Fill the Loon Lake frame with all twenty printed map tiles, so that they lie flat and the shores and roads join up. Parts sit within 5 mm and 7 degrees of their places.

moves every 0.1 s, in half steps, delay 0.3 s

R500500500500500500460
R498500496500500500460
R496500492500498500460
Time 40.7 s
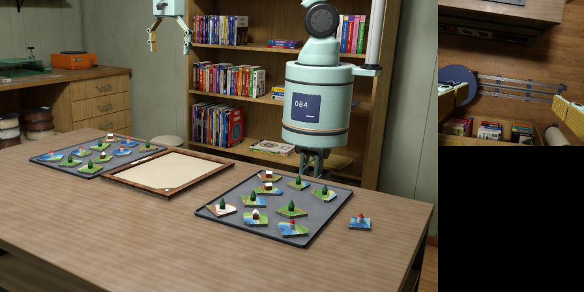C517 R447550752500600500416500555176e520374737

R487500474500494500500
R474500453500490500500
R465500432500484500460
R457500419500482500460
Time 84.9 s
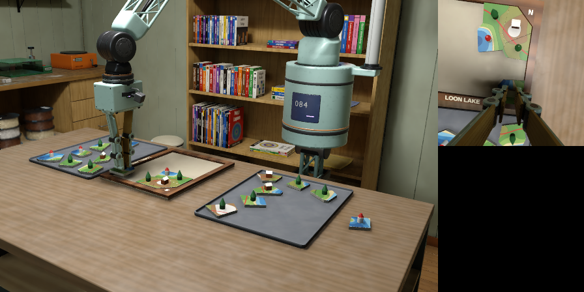C517 R430613565500600500443501418017e494447621

R500510500
hold
hold
hold
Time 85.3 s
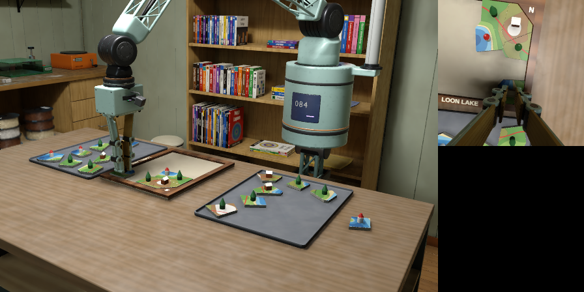C517 R430616565500600500443500418017e494449621

R500502500500500500515
hold
hold
hold
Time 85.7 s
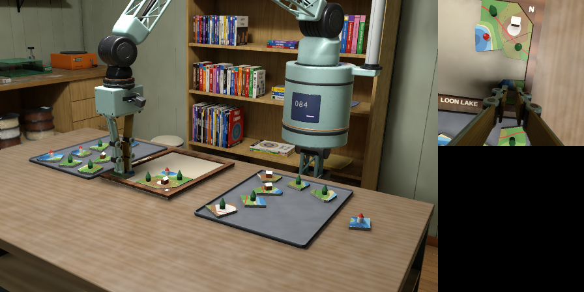C517 R430616565500600500443500418017e494449620

hold
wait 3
R495486504
R484472509500504500500
R461460521500512500500
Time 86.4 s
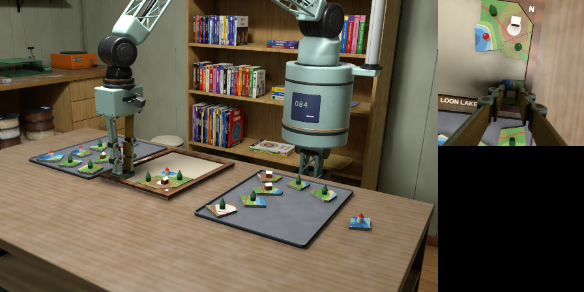C517 R430616565500600500443500418032e494449620

R438460533500520500500
R419470543500526500500
R409482551500530500500
R403496552500530500500
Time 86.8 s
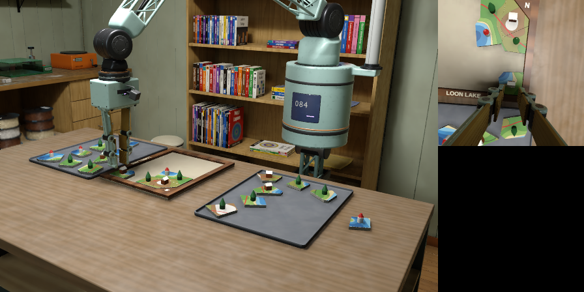C517 R425610568500600500439500421032e493447623

R402500554500530500500
R402504554500532500500
R404506550501532503500
R412508546501528503500
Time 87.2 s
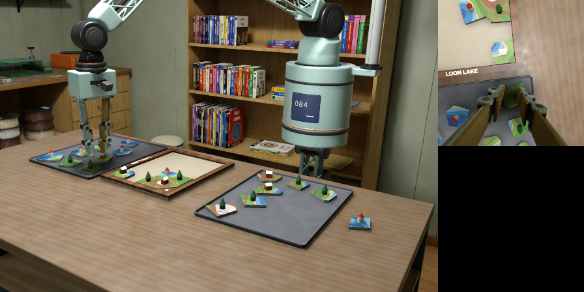C517 R405607578501600500423501436032e484451631

R427510539499522504500
R450510526499514504500
R475506515499508504500
R491502503
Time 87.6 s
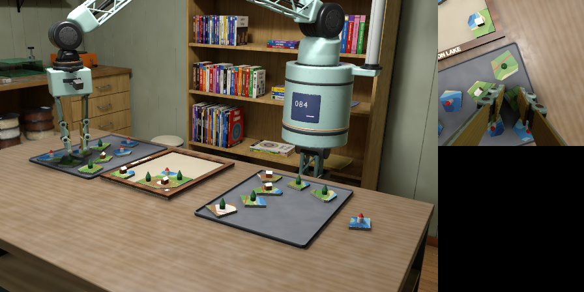C517 R386607588502600500411502454032e474463640

hold
hold
hold
R501506498
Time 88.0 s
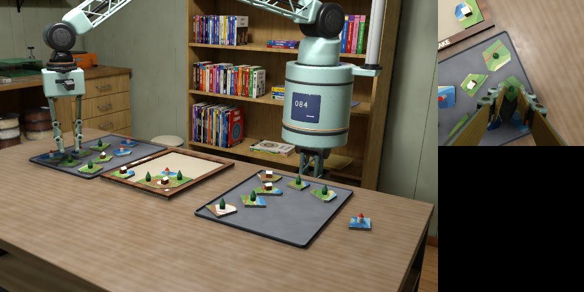C517 R381609591500600500409500459032e471467643

R501516498
R501530498
R500540500
R500538500
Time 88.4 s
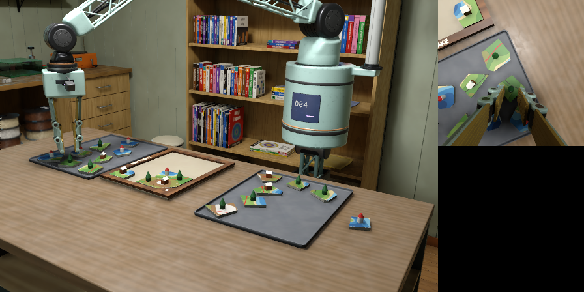C517 R381609591500600500409500458033e471467642

R500524500
hold
R500502500
hold
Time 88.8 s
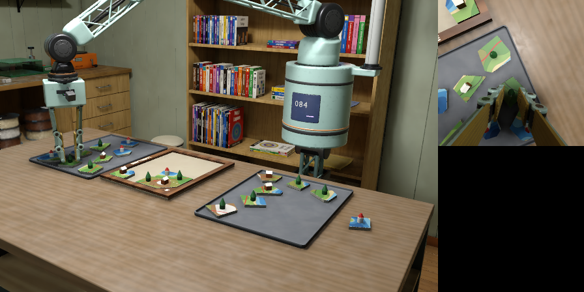C517 R381617591500600500409500458032e470472642

R500500500500500500468
hold
hold
hold
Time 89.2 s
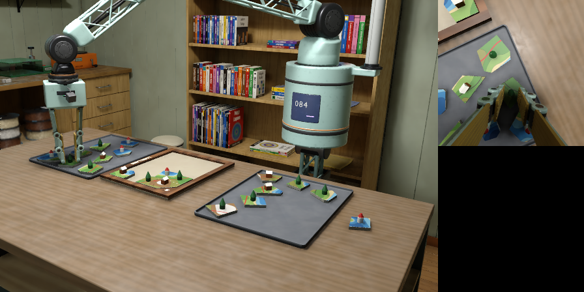C517 R381617591500600500409500458032e470473642

hold
hold
hold
hold
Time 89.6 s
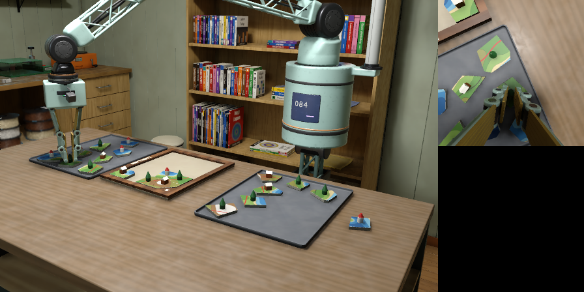C517 R381617591500600500409500458014e470473642

R506486502500506500500
R518470505500514500500
R547452513500530500500
R574444520501548498500
R597448528502564497500
R611458533503574495500
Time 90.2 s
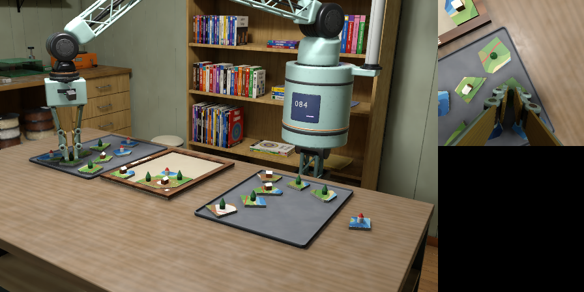C517 R383615592500600500407499463014e471468642

R617480535502578494500
R617492535502578494500
R617500535502578494500
R618502533503580492500
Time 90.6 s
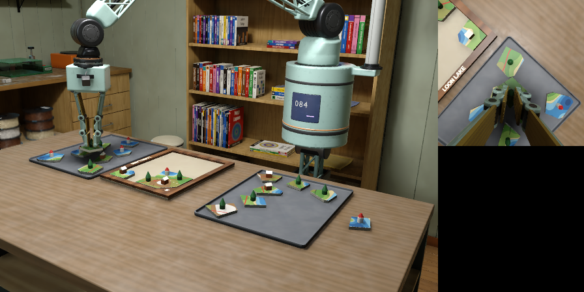C517 R401605597497600499400498506014e480443644

R617500535502580494500
R617502535502578494500
R617508535502578494500
R614518533502576494500
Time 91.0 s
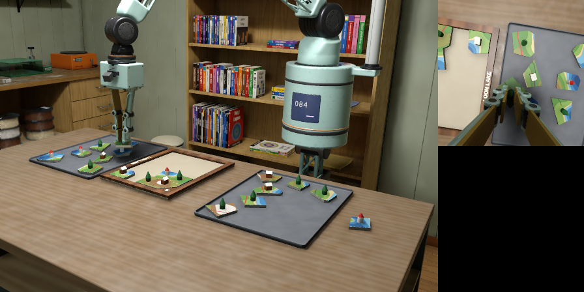C517 R426604604498600499420499560014e490427644

R603532530502570494500
R587536526501560496500
R558534518501540496500
R530524509502520497500
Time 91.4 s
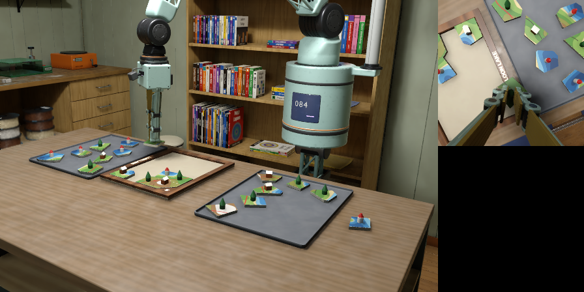C517 R450605611498600499465500594014e498417644

R509512504502508497500
R502504501
hold
hold
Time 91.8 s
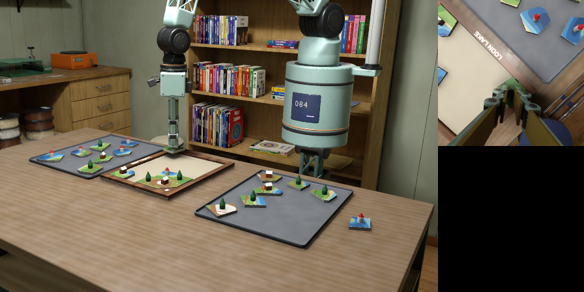C517 R464612615499600500495500600014e500417641

R500504500
R499508497
R499512497
R500514500
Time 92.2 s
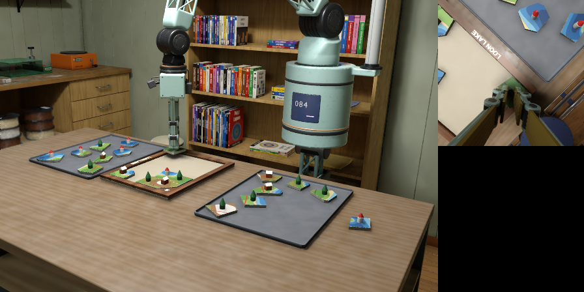C517 R464612615500600500497500600014e500418641

R499514502
R499512502
R500506500
hold
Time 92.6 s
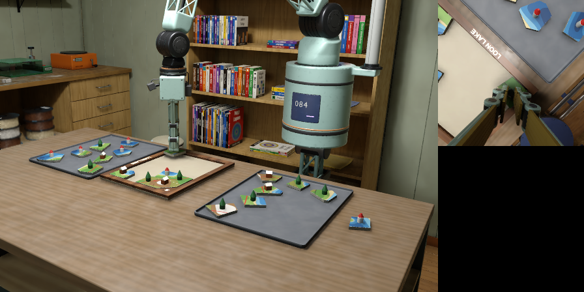C517 R464614615500600500497500600014e499420640

hold
R500500500500500500515
hold
hold
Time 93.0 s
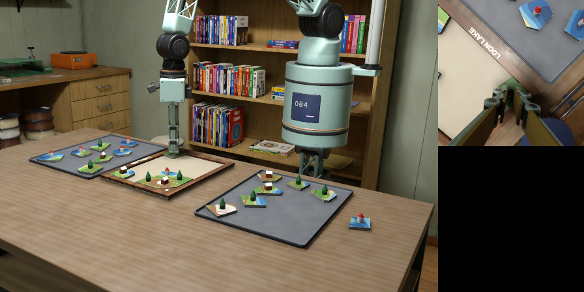C517 R464616615500600500497500600014e498421639

hold
hold
hold
hold
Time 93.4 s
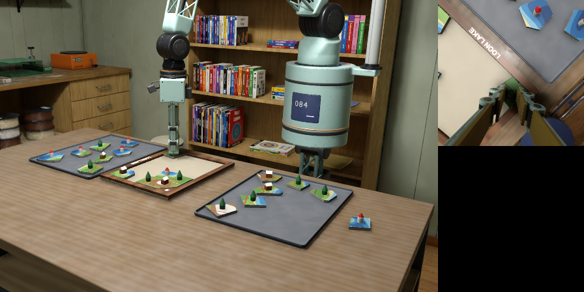C517 R464616615500600500497500600030e498421639

hold
R500488500
R500474500500500500506
R493462500
R481460496
R454470490501502498500
R427484483501504498500
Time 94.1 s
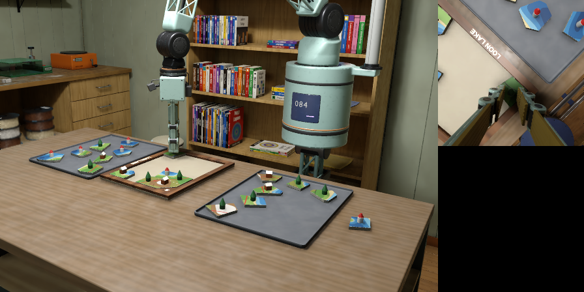C517 R464613615500600500497500600029e499419640

R401496478500506500500
R389500477500508500500
R383502475499508502500
R382504474499508502500
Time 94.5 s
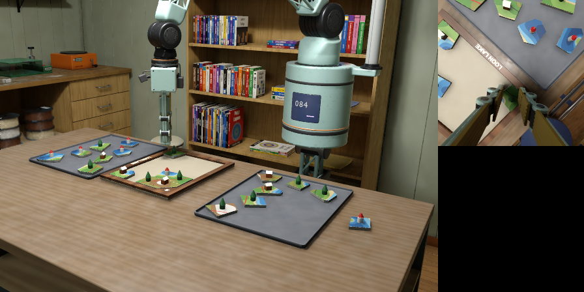C517 R455607613500600501498499600036e498417643

R382504474498508503500
R382506474498508503500
R394508478498506506500
R412510480498506506500
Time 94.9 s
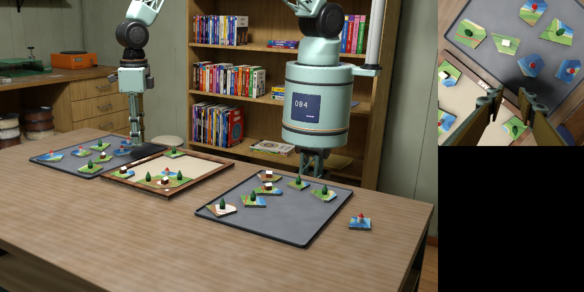C517 R431607608502600501504499600036e489428645

R441508486
R469506493
R490504498
R498502499
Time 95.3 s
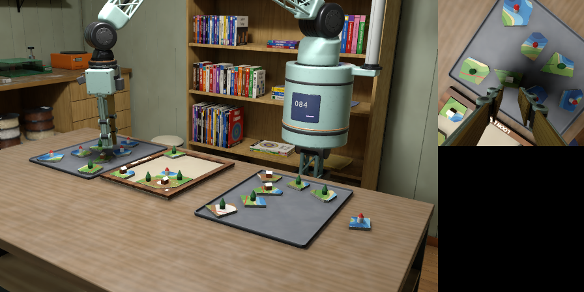C517 R409608603502600501509499600036e480441645

hold
hold
R500506500
R500516500
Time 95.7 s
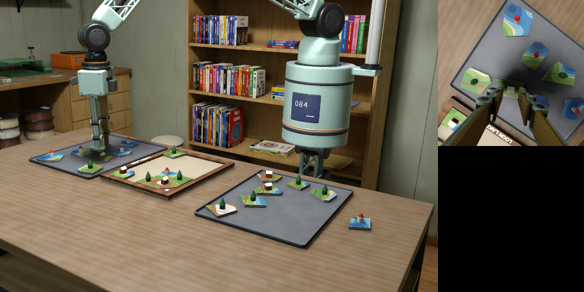C517 R405609603501600500509499600036e479444645

R500530500
R500540500
R500536500
R500522500
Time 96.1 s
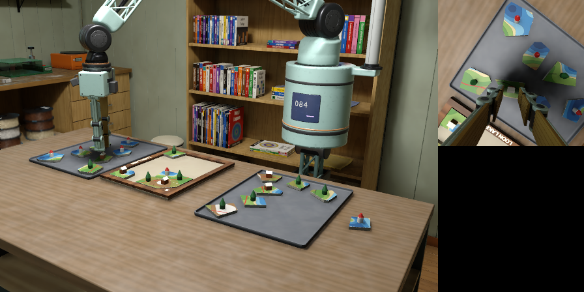C517 R405611602500600500509500600036e478446645

hold
hold
hold
R500500500500500500464
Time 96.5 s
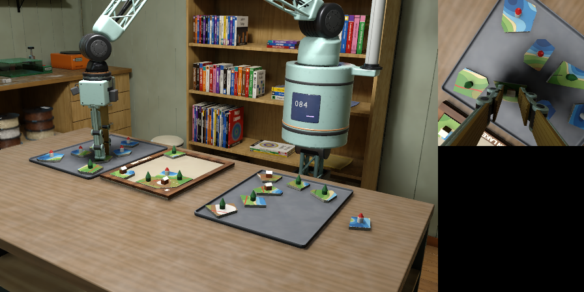C517 R405617603500600500509500600036e477449644

hold
hold
hold
hold
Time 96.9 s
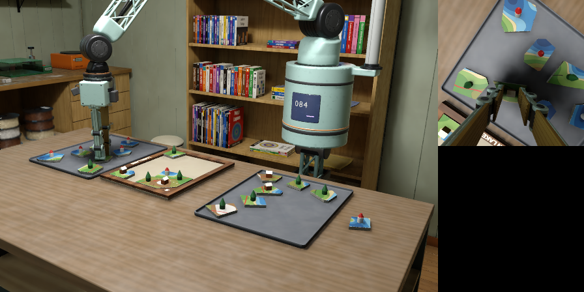C517 R405617603500600500509500600031e477449644

hold
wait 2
R507486500500502500500
R520470499500506500500
R549452500500514500500
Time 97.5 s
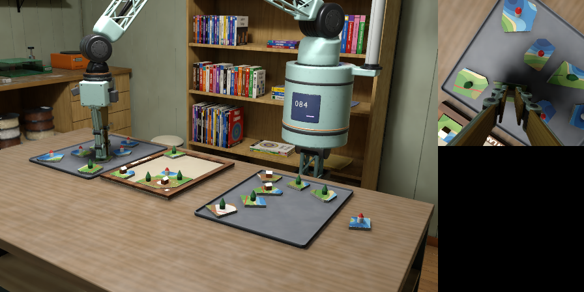C517 R405617603500600500509500600017e477449644

R577446502500522500500
R603450503501530498500
R617462503502534497500
R624490503503536495500
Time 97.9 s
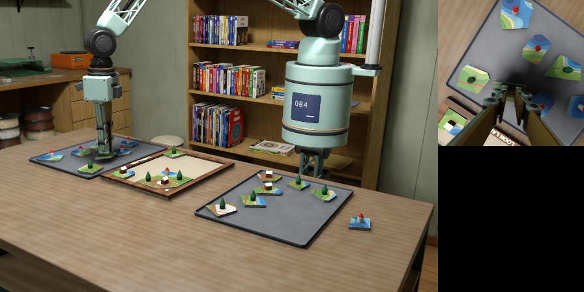C517 R410612602499600500514501599017e480442644

R621512504502534494500
R610530503502532494500
R593536503502528494500
R562534502501518496500
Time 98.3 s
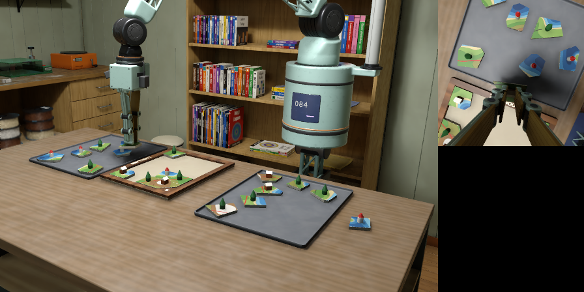C517 R433604603498600499537502593017e493425642

R532526500501508496500
R512512501
R503506499499502497500
hold
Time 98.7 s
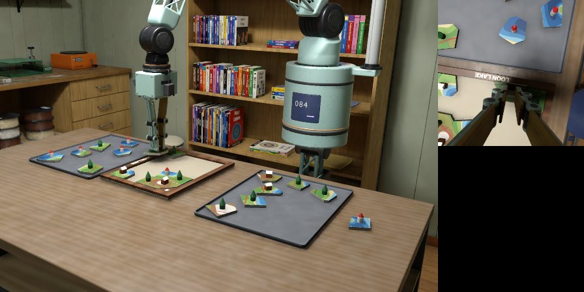C517 R452611604498600500555501584017e498422637

hold
R498502499
R498504499
R498510499
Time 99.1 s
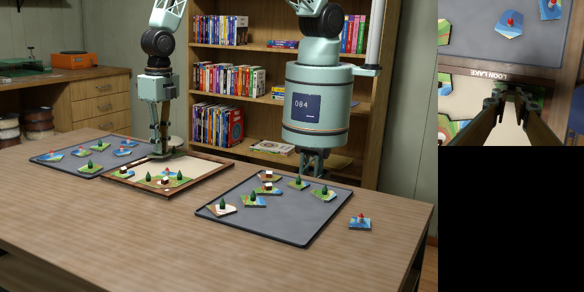C517 R454613604500600500556500583017e498424637

R500512500
R502514501
R502512501
hold
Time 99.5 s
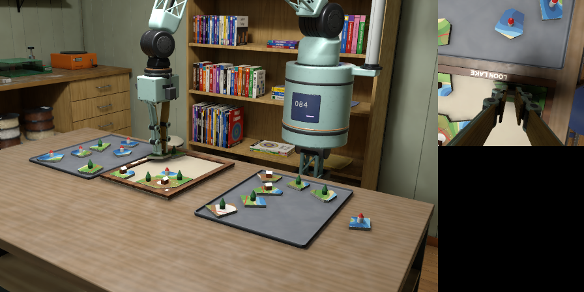C517 R453614603500600500556500583017e497425637

hold
hold
R500502500500500500515
hold
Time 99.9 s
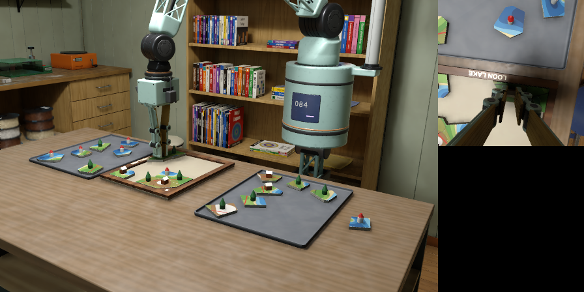C517 R454616604500600500556500583017e496426636

hold
hold
hold
hold
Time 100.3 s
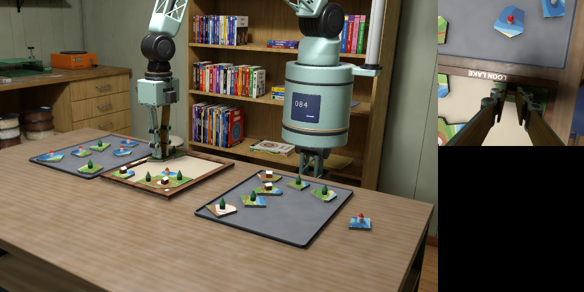C517 R454616604500600500556500583029e496426636

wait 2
R495488504
R484474509
R461460521500504500500
R438460533500506500500
R418470545501506498500
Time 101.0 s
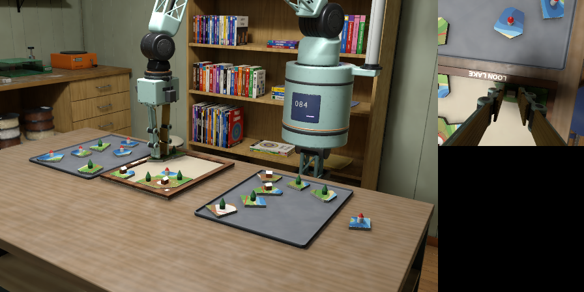C517 R453615604500600500556500583032e496426636

R406484552500508500500
R402496554500508500500
R402500556502508501500
R402500554501508503500
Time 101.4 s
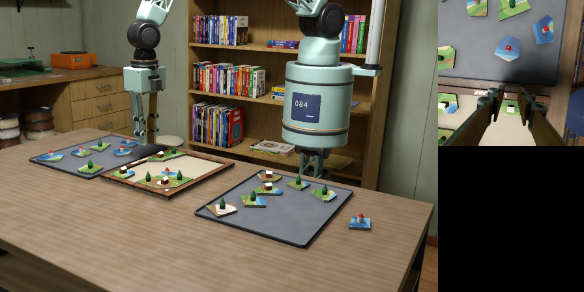C517 R439607612501600500559500581032e493423644

R402504554501508503500
R401502555501508503500
R402504554502508504500
R413508549502508504500
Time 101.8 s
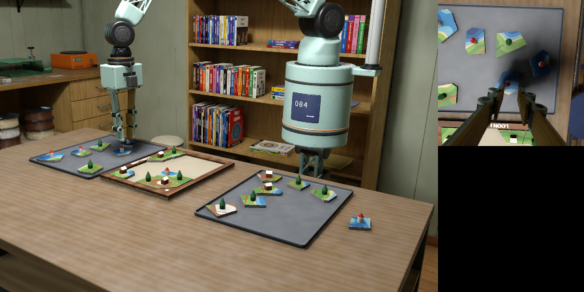C517 R418607623502600500564499577032e483428655

R427508539499506504500
R451508525499504504500
R474504513
hold
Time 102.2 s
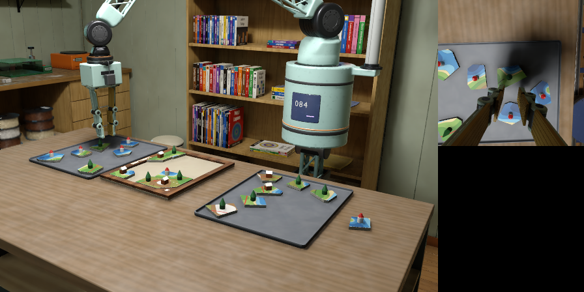C517 R399608634502600500568499573032e474437664

R497502501
hold
hold
R503508499
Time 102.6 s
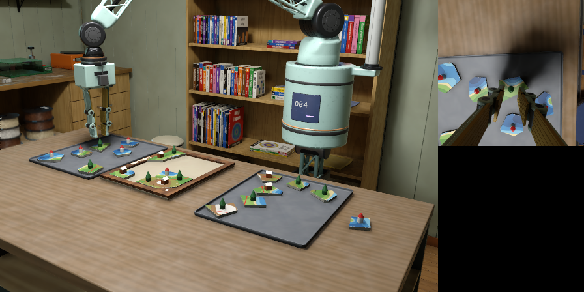C517 R394609636501600500569500572032e471440667

R503516499
R500530500
R500540500
R500534500
